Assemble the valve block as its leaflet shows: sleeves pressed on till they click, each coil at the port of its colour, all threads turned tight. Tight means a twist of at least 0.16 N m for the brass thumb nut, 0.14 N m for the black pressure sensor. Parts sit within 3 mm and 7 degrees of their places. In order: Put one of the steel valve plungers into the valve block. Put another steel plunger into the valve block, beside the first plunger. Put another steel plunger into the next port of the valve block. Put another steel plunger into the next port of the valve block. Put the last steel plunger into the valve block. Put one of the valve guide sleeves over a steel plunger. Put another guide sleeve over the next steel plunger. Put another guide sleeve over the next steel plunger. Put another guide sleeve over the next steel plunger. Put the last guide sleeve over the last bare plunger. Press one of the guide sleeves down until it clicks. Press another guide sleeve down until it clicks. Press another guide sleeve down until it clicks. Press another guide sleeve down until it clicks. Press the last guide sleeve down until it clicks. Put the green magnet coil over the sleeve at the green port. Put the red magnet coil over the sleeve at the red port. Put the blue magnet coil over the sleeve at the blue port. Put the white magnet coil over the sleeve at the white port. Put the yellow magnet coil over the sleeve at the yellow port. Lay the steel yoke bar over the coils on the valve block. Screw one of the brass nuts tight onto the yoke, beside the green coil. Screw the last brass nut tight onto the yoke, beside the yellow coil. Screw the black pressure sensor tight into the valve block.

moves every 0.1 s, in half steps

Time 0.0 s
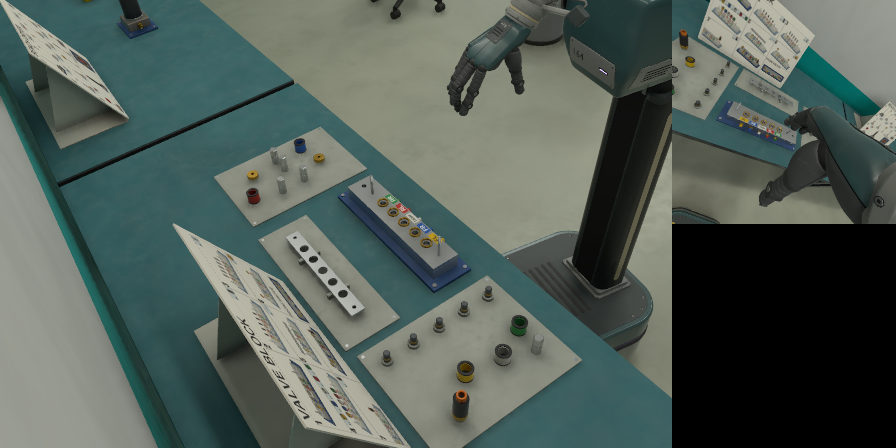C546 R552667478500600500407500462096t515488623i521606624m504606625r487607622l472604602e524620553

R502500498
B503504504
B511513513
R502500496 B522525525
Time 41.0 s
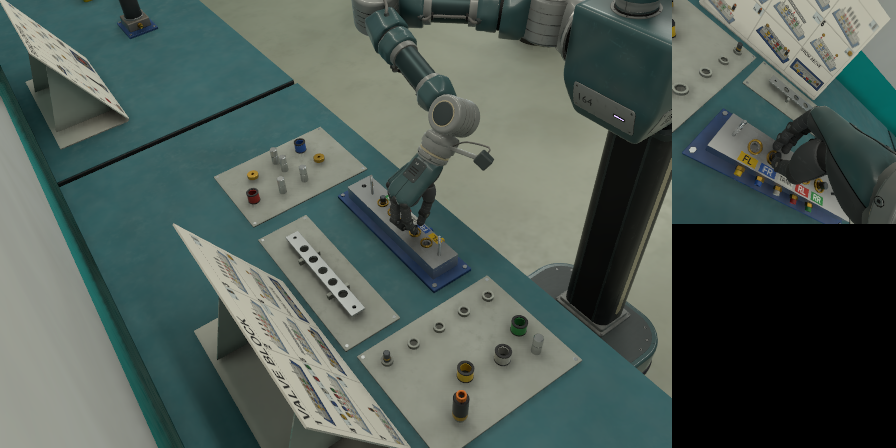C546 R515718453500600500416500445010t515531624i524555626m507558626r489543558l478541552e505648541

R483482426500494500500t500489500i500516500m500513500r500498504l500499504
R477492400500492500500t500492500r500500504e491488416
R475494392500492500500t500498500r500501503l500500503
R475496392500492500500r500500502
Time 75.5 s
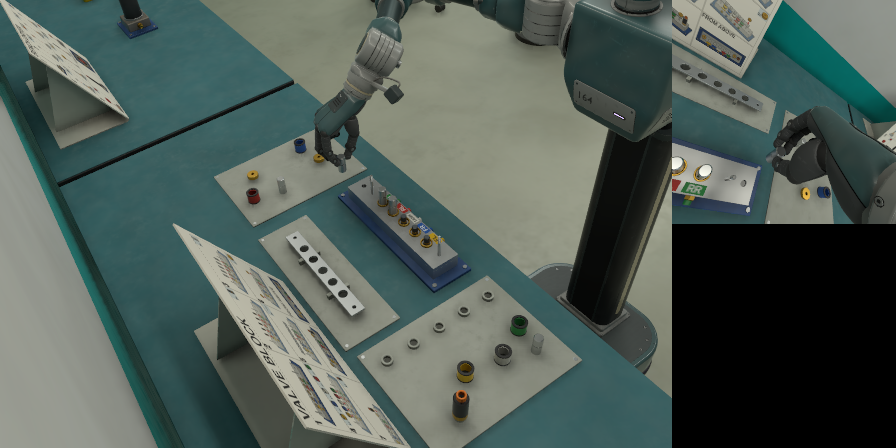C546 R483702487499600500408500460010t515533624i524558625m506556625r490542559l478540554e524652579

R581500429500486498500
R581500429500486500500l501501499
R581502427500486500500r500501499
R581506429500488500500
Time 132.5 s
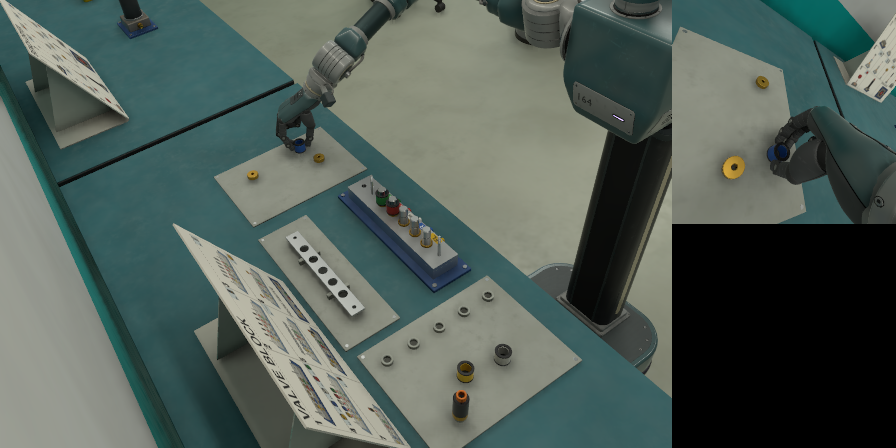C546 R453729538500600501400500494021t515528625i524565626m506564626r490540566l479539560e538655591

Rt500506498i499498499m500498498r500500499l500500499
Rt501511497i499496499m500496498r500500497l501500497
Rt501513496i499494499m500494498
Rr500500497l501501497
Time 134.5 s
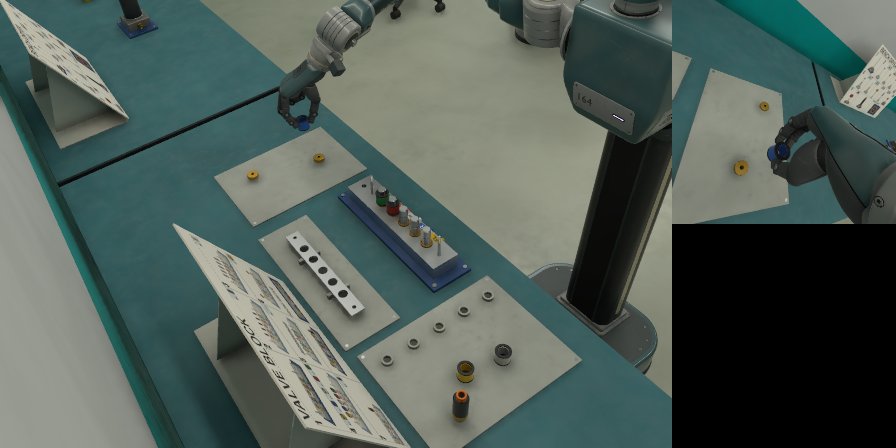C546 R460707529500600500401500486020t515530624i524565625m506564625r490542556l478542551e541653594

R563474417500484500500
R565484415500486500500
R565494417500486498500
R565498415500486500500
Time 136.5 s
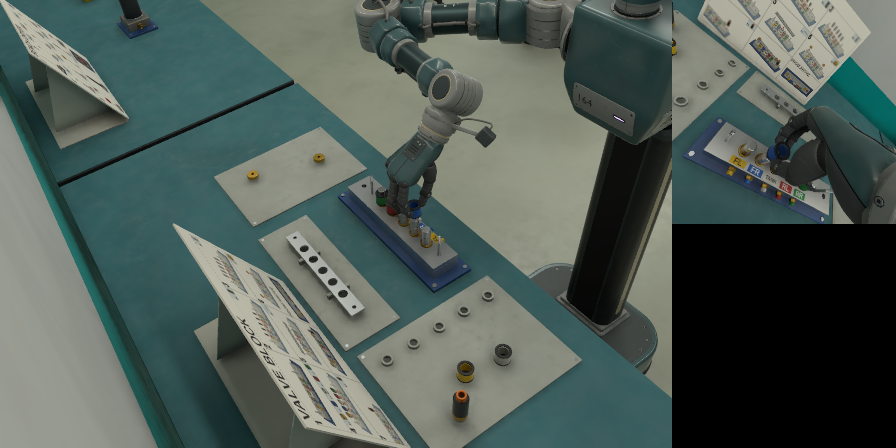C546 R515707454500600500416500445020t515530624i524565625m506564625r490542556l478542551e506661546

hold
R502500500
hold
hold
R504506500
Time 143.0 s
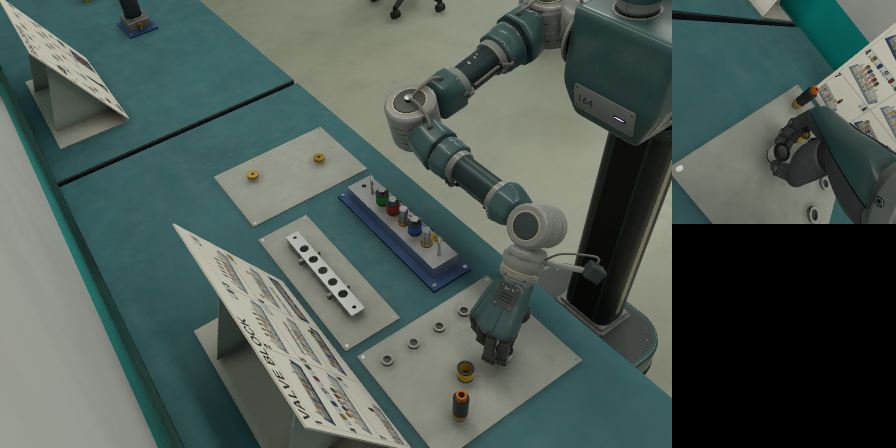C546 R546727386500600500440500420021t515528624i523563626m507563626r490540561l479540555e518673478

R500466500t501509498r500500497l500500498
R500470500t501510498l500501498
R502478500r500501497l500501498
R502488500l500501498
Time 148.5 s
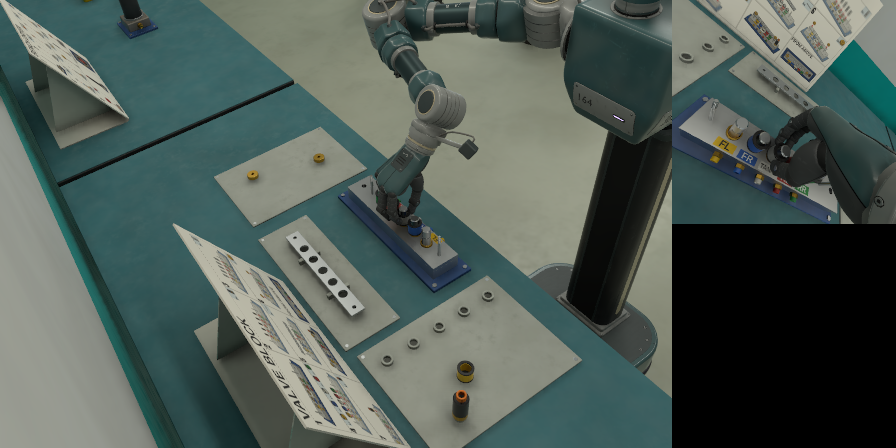C546 R510719462500600500416500445021t515527625i524563626m506563625r490543556l478542551e511667556

Rt500499500i500501500m500501500
Rt500499500m500501500
R502496500t500499500i500502500m500502500
R502484500t500498500i500503500m500503500
R504468496t500495500i500506500m500507500r500499501l500499501
R508454478500498500500t500490500i500511500m500512500r500499504
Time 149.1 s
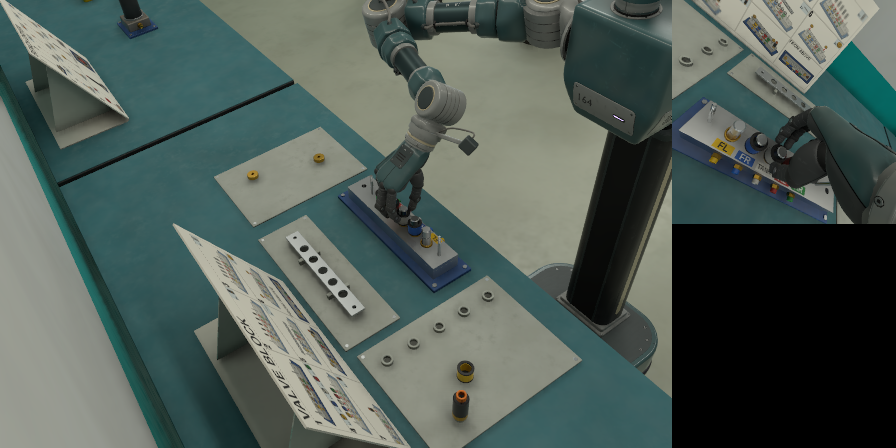C546 R510716462500600500416500446029t515524625i524568626m506567625r490542556l478542551e511665556

R512448458502496500500i500511500m500511500l501498505
R519458430502494500500r500499507l500499503
R523474410500492500500l501498504
R525486398500492502500r500499504l501498503
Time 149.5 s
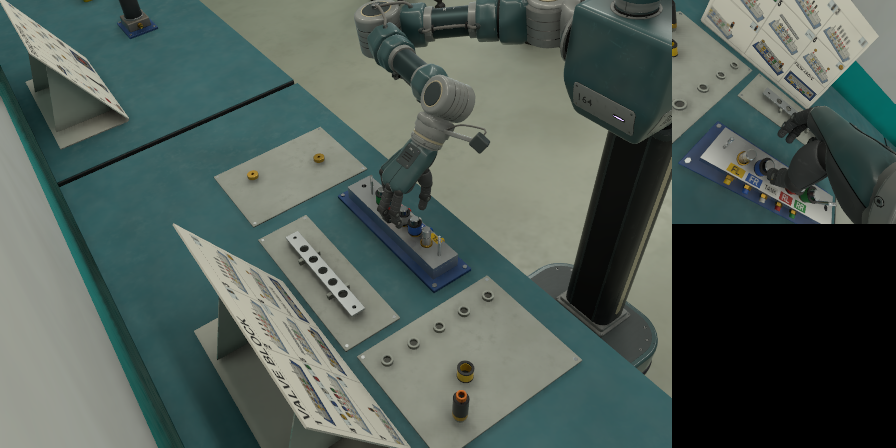C546 R513708448500600500418501442048t515515625i524578626m506578625r490541564l478539555e506664541

R527492398500492502500r500500502l501499503
R529496398500490500500
R527498398498492500500r500500501
R527500398498492500500l500501501
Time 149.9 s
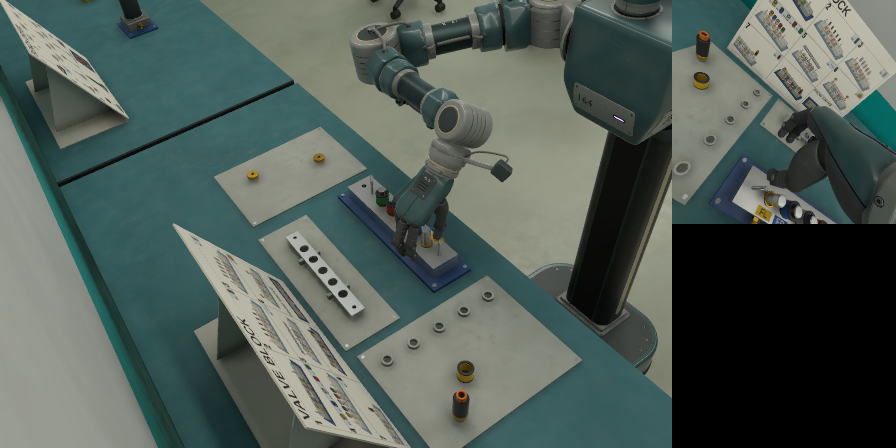C546 R518707427500600501422500437048t515515625i524579626m506578625r490541566l479538558e504664518

R527500398500492500500
R527500400500490500500
R527500400498492502500l500500501
R527504400498492502500
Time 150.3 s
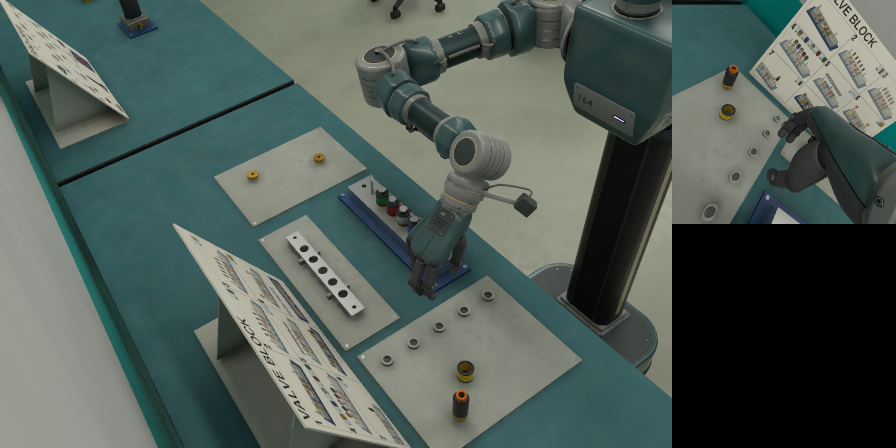C546 R523707406500600501426501433048t515515625i524579626m506578625r490540566l479539559e507664498

R525510398498492500500
R525522402498492500500
R523536412498492500500
R519550432498492502500
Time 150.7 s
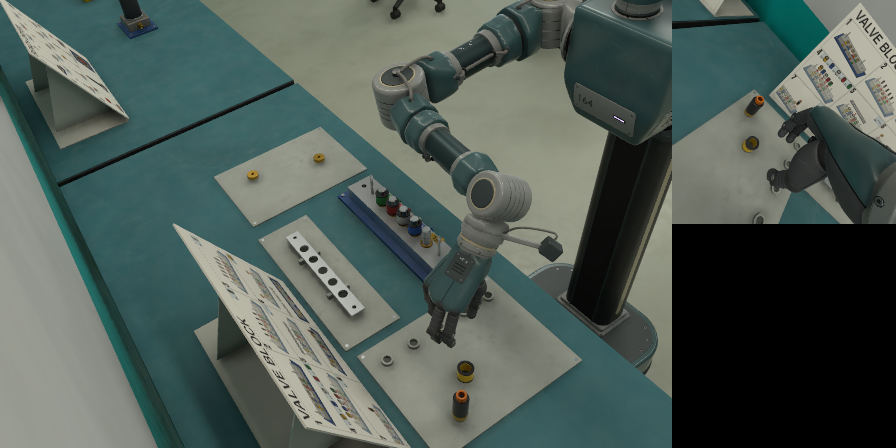C546 R528711386500600501430501428048t515515625i524579626m506578625r490540566l479539560e515665481

R512556454498494502500
R506552478498496500500
R502540492498496500500
R502526500
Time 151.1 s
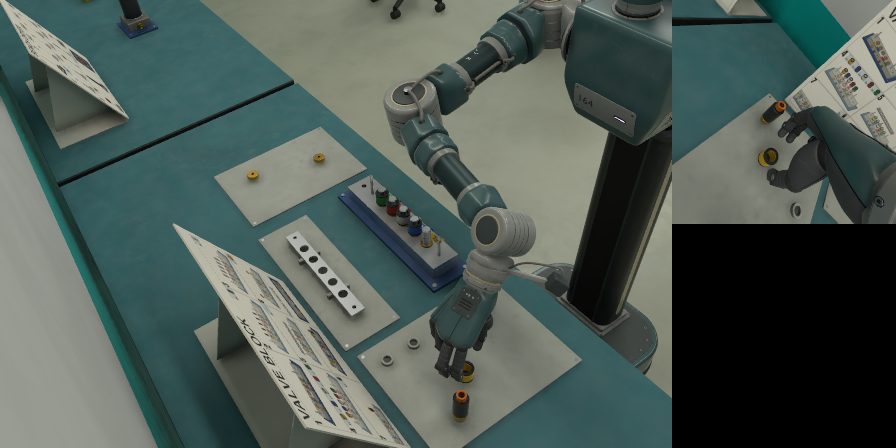C546 R529722379500600500433500426048t515515625i524579626m506578625r490540566l479539560e518670477

R502514500
hold
hold
hold
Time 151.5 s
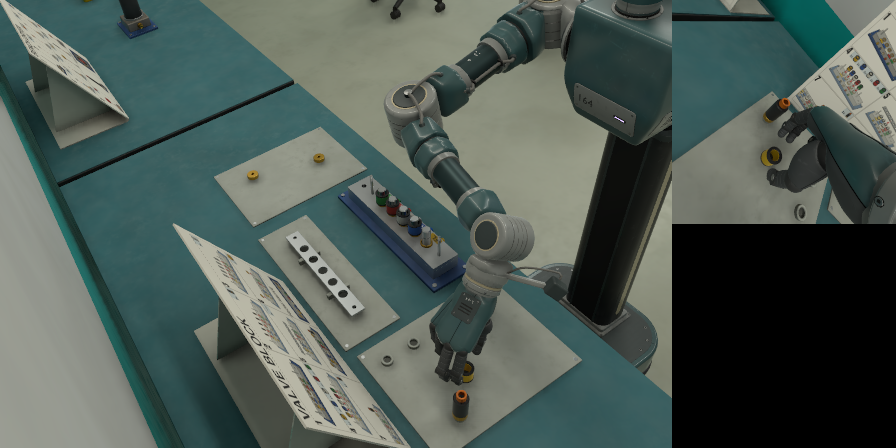C546 R529724379500600500434500425048t515515625i524579626m506578625r490540566l479539560e518671477

R502510502t500506500i500494500m500495500
R504522502
R504526502i500494500m500495500
R502520500t500505500i500494500m500495500
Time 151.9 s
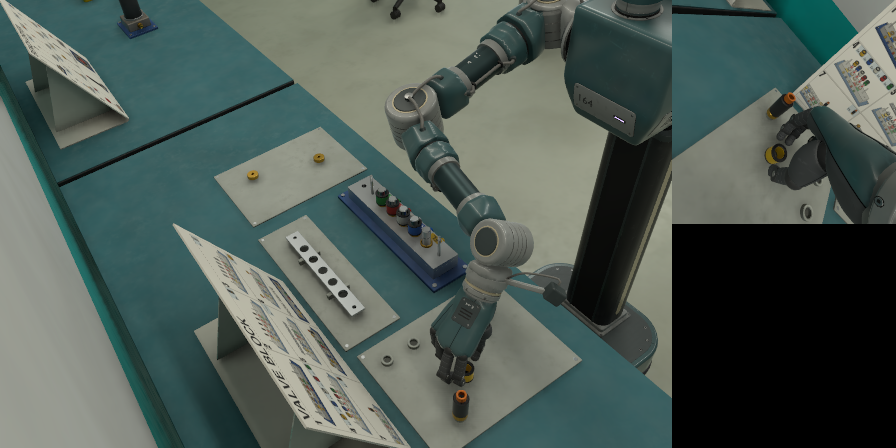C546 R530728379500600500434500425037t515521625i524572626m506572625r490540566l479539560e519673477

R502512500t500505500i500494500m500495500
R502506500t500505500i500494500m500495500
Rt500506500i500493500m500495500
Rt499505500i500493500m500495500
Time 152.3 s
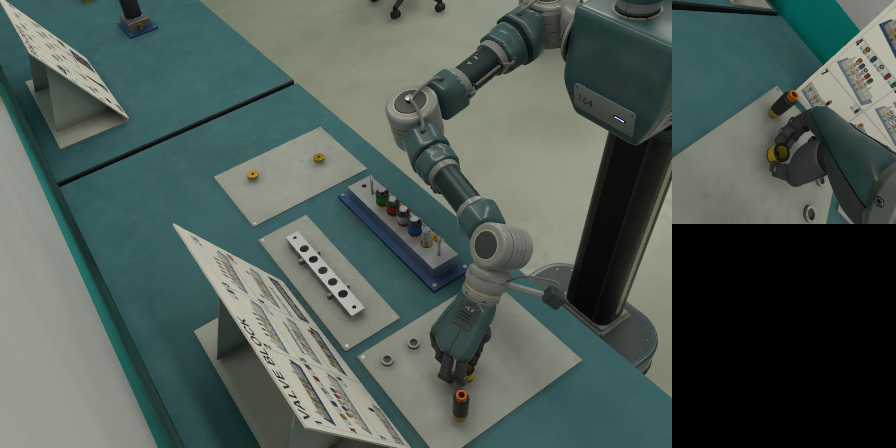C546 R530729379500600500434500425023t515527625i524564626m506566625r490540566l479539560e519674477

Rt499506500i500496500m500495500
Rt500501499i499499499m500495500
Rt501504499i499496499m500499500
Rt501509497i499493498m500498498r500500499l500500499
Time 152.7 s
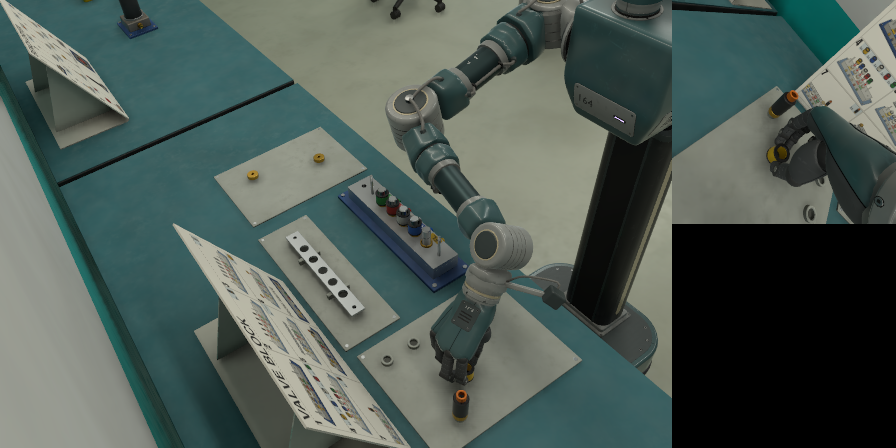C546 R530729379500600500434500425021t515526625i524563626m506563626r490540566l479539560e519674477

Rt501514497i499492498m500497498r500500497l501500497
R502498500t501516496i499491498m500495498
R502490500t501514497r500500497l501501497
R502480500r500500497l501500497e500498498
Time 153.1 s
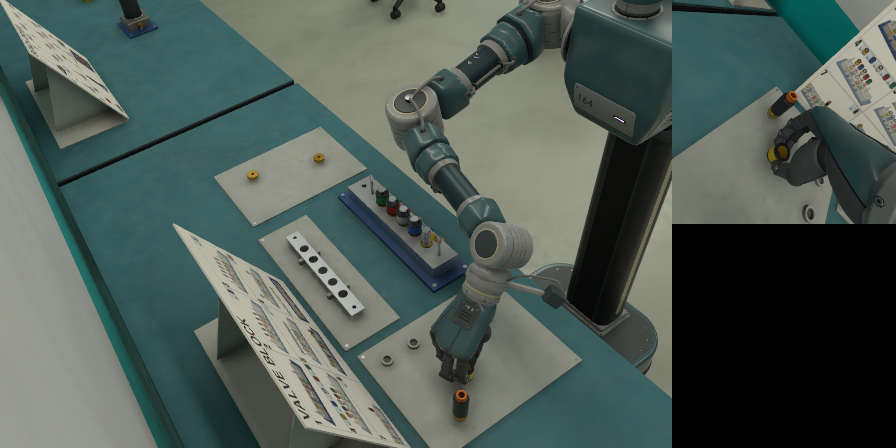C546 R530728379500600500434500425019t514528625i525562626m506563625r490540563l479540556e519673477

R502470502i498491497r500500497l500500498
R502466502r500500497l500500498
R502468500
R502478500r500501497l500501498
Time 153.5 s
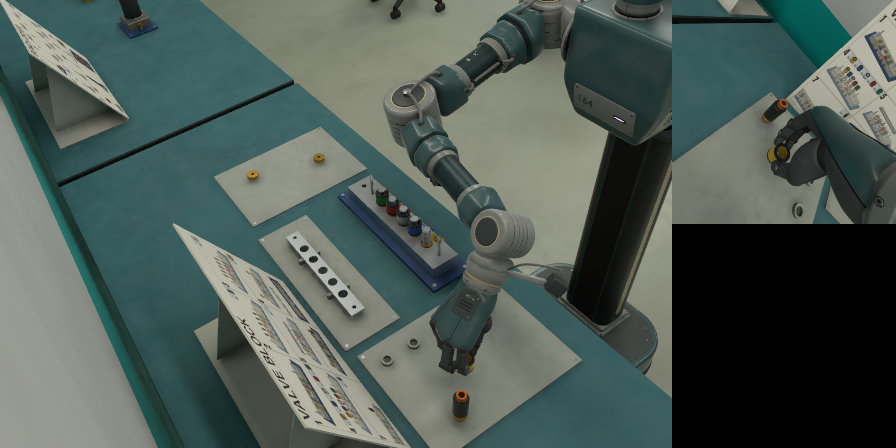C546 R529722379500600500433500425019t514528625i524562626m506563625r491540559l479540554e518671477

hold
R502494500
Rt503514497m500495498r499501498l500501499
hold
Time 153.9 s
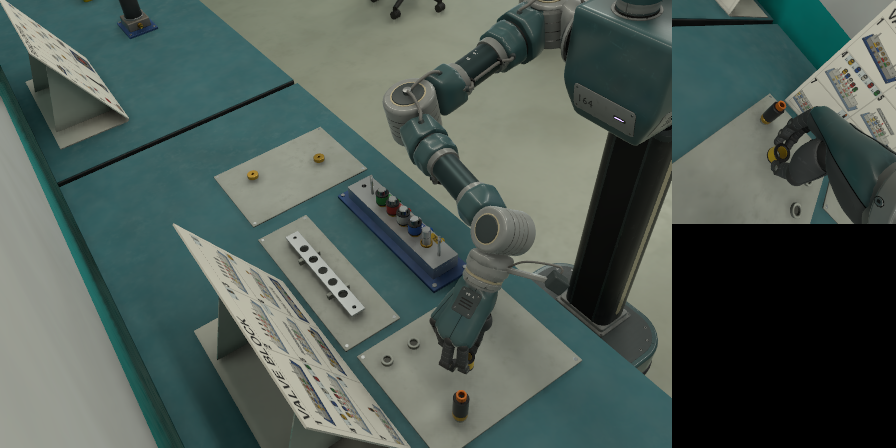C546 R529721379500600500433500425019t514528625i524562626m506563625r490542557l479541552e518670477

hold
R502482502500502500500t502514496r500502499l500501499
R500462508500504500500
R498442524500506500500
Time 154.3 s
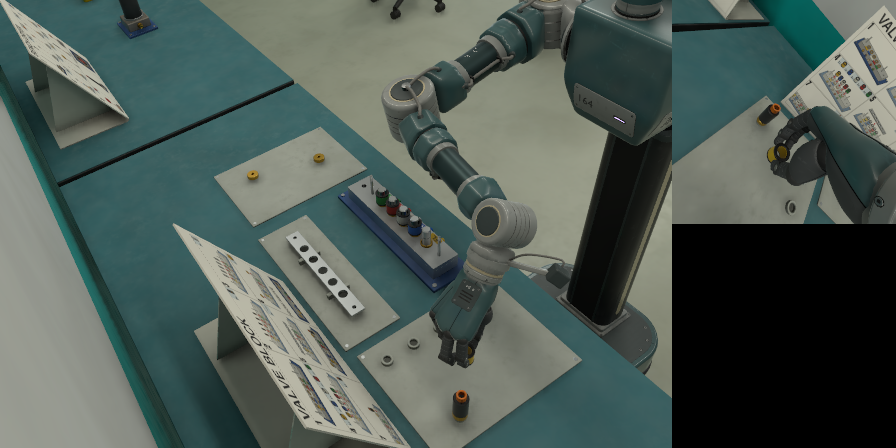C546 R529716380500600500432500427019t515528625i524562626m506563625r490543556l478542551e518668477

R498436542502508500500
R491442566502510500500
R489456586500510500500e465488564
R487472598500510500500
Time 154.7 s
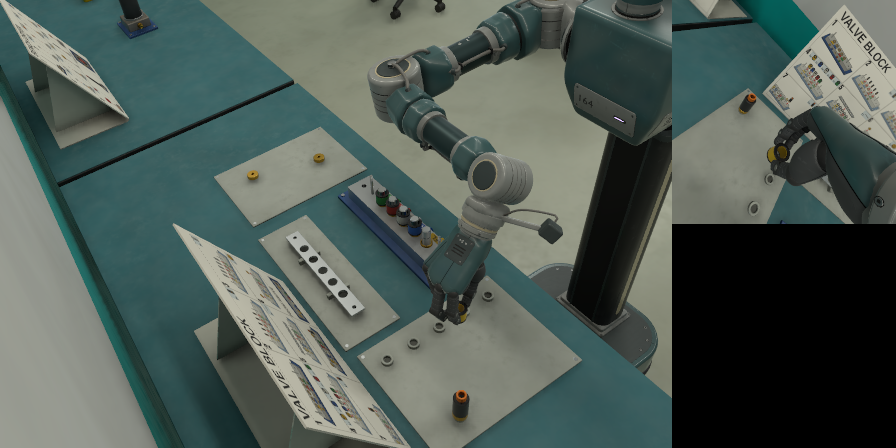C546 R527705395500600500427499431019t515528625i524562626m506563625r490543556l478542551e512663486

R487486602502510500500
R487494602502510500500
R489498602502510500500
R489500602502510500500
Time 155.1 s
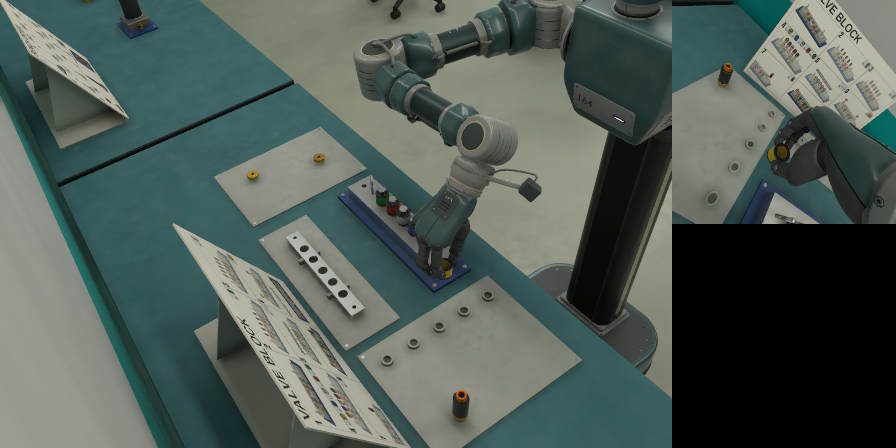C546 R524703416499600500422499437019t515528625i524562626m506563625r490543556l478542551e505662504

R489502602502510500500
R489504600502510500500
R489504598502510500500
R489504588502508500500
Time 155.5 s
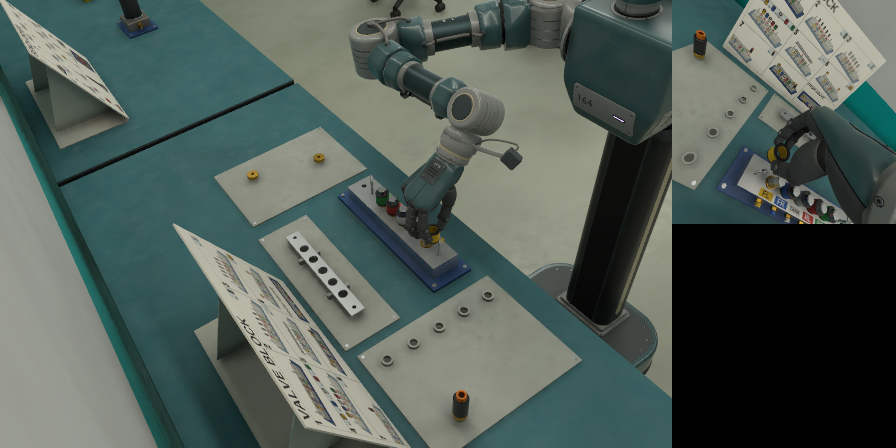C546 R521704437499600500418499443019t515528625i524562626m506563625r490543556l478542551e503662523

R491506574502506500500
R496512548502504500500
R500516526500504500500
R502514508
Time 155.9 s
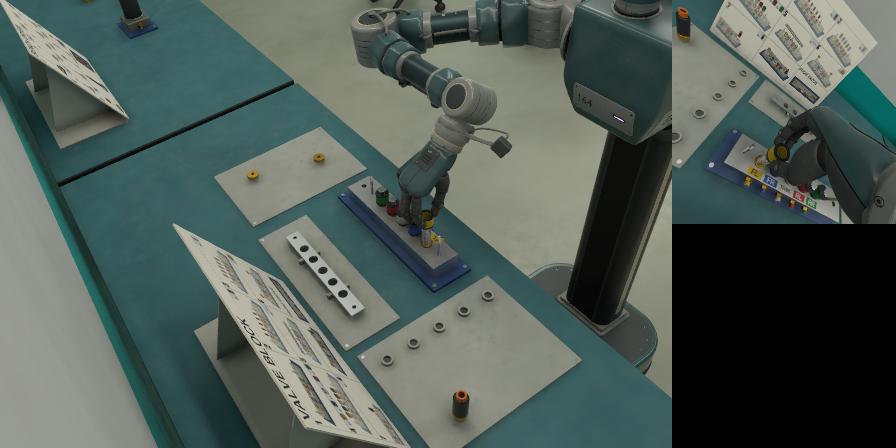C546 R520707446500600500416500445019t515528625i524562626m506563625r490543556l478542551e504663534

R502510502
R502504500502500500500
hold
hold
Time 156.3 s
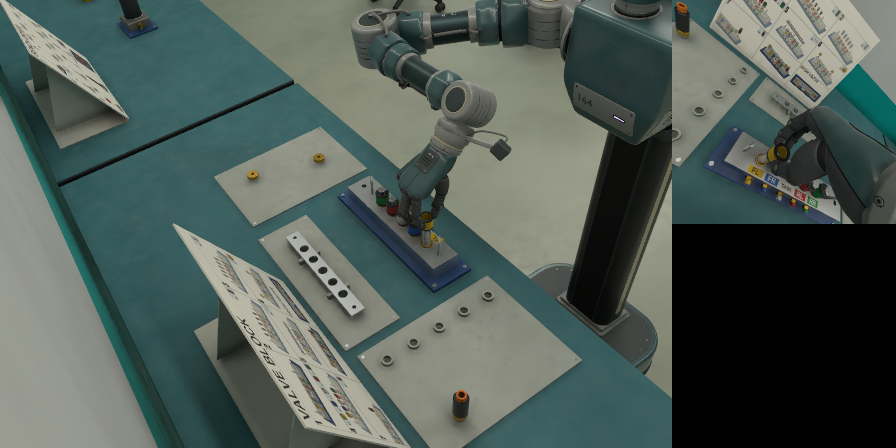C546 R520708446500600501416500445019t515528625i524562626m506563625r490543556l478542551e504664534

R502504498
R504510498
R504512498
R504512500
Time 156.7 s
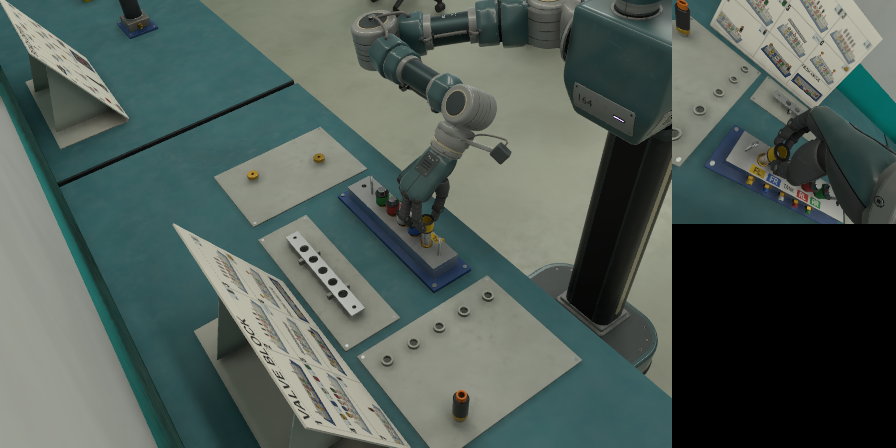C546 R520710446500600501416500445019t515528625i524562626m506563625r490543556l478542551e504665534

R502516500
R502520500
R502524500
R502526500
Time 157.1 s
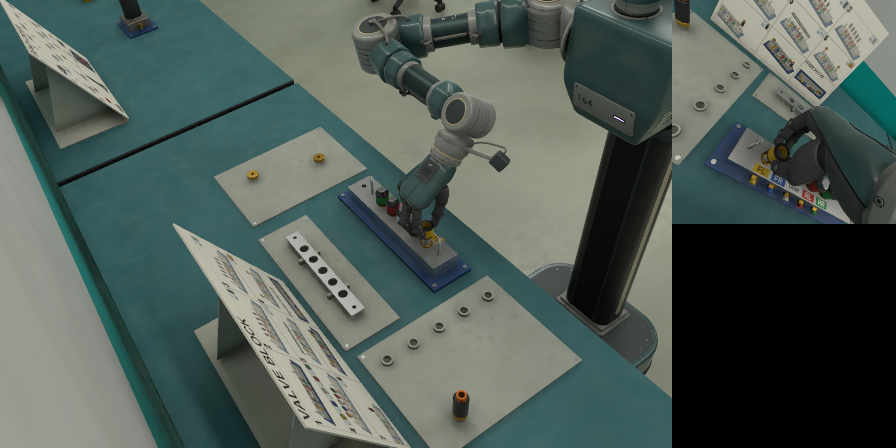C546 R520714446500600501416500445019t515528625i524562626m506563625r490543556l478542551e505667535

R502524500
R502520500
R502514500
R502510498
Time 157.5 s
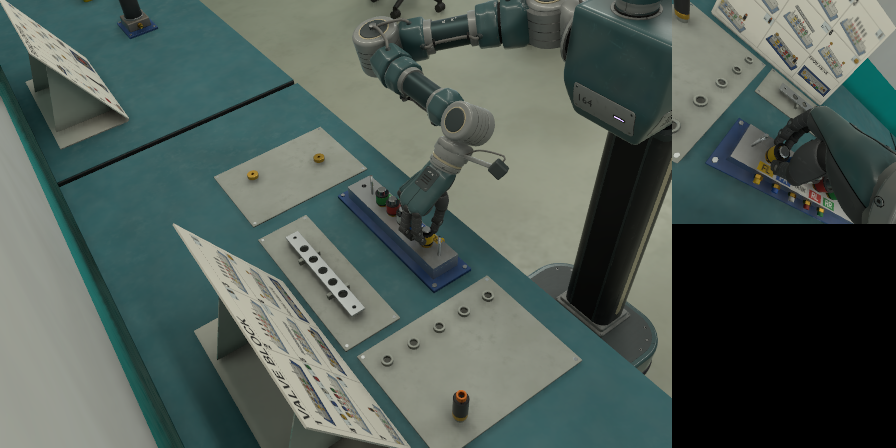C546 R520718446500600501416500445019t515528625i524562626m506563625r490543556l478542551e505669535

hold
hold
R502500500
hold
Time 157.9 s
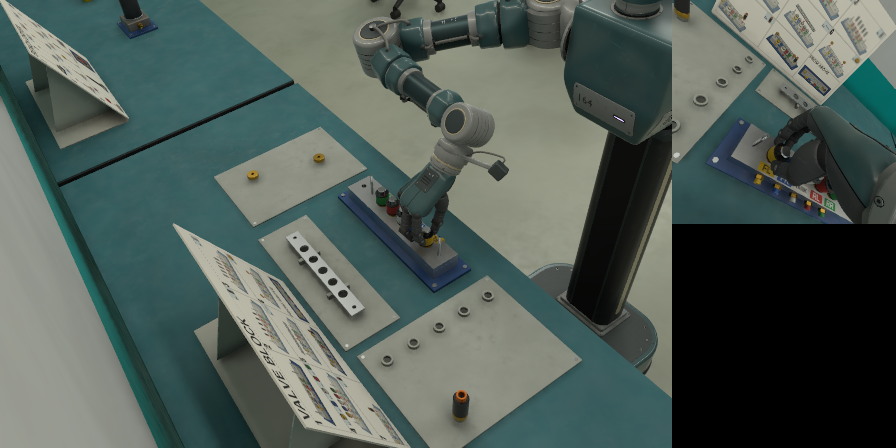C546 R520719446500600501416500445019t515528625i524562626m506563625r490543556l478542551e505669535

Rt501511497i499494498m500497498
Rt500504499i500498499m500499499
R504498500t500499500i500501500m500501500
Rt500499500i500501500m500501500
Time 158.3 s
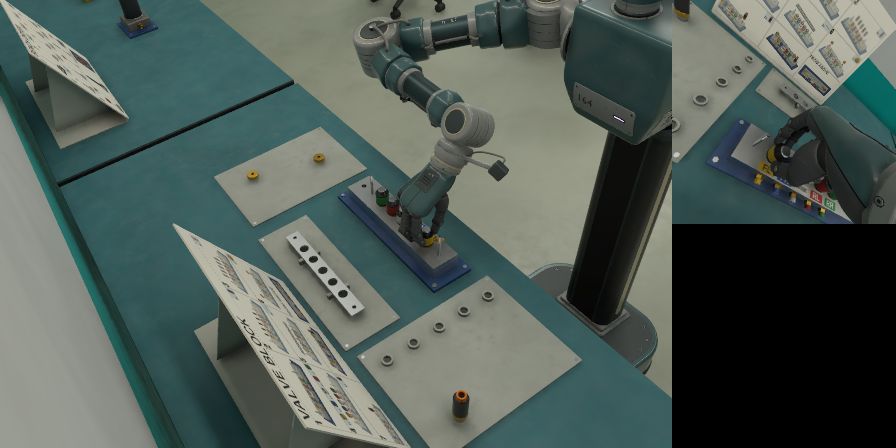C546 R520719447500600501416500445022t515526625i525563626m506564625r490543556l478542551e505669535

R502494498t500498500i500502500m500502500
R502482498t500498500i500502500m500503500
R500470498t500495500i499507500m500505500r500499501l500499501
R482458496t501491499i499511499m500510500r500499502
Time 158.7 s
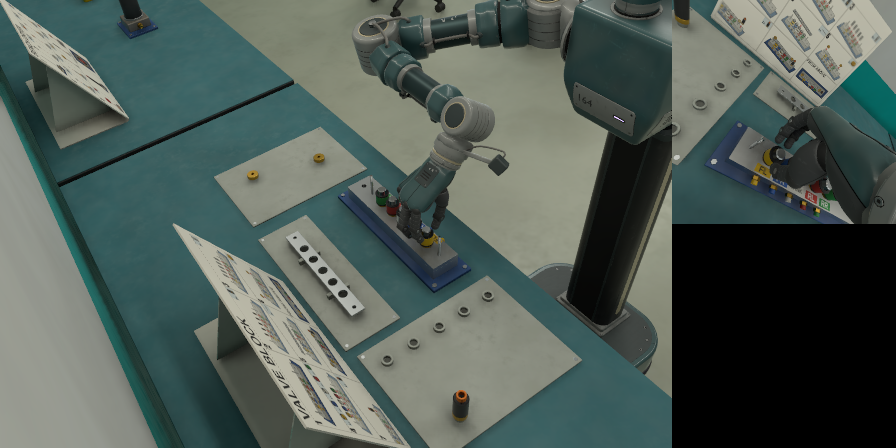C546 R520715446500600501416500445031t514522625i524568626m506568625r490543556l478542551e505668535

R458456494t501491499i499512499m500511500r500498506l501498505
R430468489t500494500r500499504l501499503
R410484485t500498500r500499507l501499505
R400494483r500499505l500499504
